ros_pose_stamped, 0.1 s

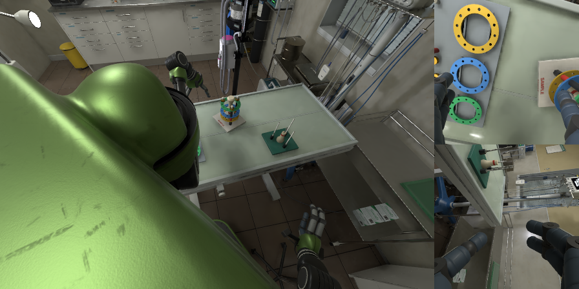R 408 -71 197, 90 40 -17, 16 7 99, 49, tips 0 -34 145, 12 33 146, -12 33 146. L 420 688 210, -1 0 -100, 97 -23 -1, 126, tips 0 75 146, 12 -74 147, -12 -74 147. Base. Head 52 57. Camera 75 58 812, 34 43 -84, 79 -62 0
right_pose: {position: {x: 0.4080, y: -0.0709, z: 0.1974}, orientation: {x: 0.416, y: 0.642, z: 0.542, w: 0.349}}
right_gripper: {position: 0.0493}
right_thumb: {thumb_x: 0.0000, thumb_y: -0.0336, thumb_z: 0.1452}
right_index: {index_x: 0.0115, index_y: 0.0328, index_z: 0.1464}
right_middle: {middle_x: -0.0115, middle_y: 0.0328, middle_z: 0.1464}
left_pose: {position: {x: 0.4205, y: 0.6880, z: 0.2098}, orientation: {x: -0.785, y: -0.620, z: 0.004, w: 0.005}}
left_gripper: {position: 0.1261}
left_thumb: {thumb_x: 0.0000, thumb_y: 0.0749, thumb_z: 0.1456}
left_index: {index_x: 0.0115, index_y: -0.0742, index_z: 0.1465}
left_middle: {middle_x: -0.0115, middle_y: -0.0740, middle_z: 0.1466}
base: {forward: 0.0000, left: 0.0000, turn_left: 0.000}
head: {pan: 0.907, tilt: 0.987}

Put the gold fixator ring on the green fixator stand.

right_pose: {position: {x: 0.4078, y: -0.0712, z: 0.1975}, orientation: {x: 0.417, y: 0.641, z: 0.542, w: 0.349}}
right_thumb: {thumb_x: 0.0000, thumb_y: -0.0338, thumb_z: 0.1452}
right_index: {index_x: 0.0115, index_y: 0.0331, index_z: 0.1464}
right_middle: {middle_x: -0.0115, middle_y: 0.0331, middle_z: 0.1464}
left_pose: {position: {x: 0.3867, y: 0.7362, z: 0.1750}, orientation: {x: -0.782, y: -0.623, z: 0.000, w: 0.003}}
left_thumb: {thumb_x: 0.0000, thumb_y: 0.0747, thumb_z: 0.1458}
left_index: {index_x: 0.0115, index_y: -0.0740, index_z: 0.1468}
left_middle: {middle_x: -0.0115, middle_y: -0.0739, middle_z: 0.1467}
base: {forward: 0.0000, left: -0.0001, turn_left: 0.000}
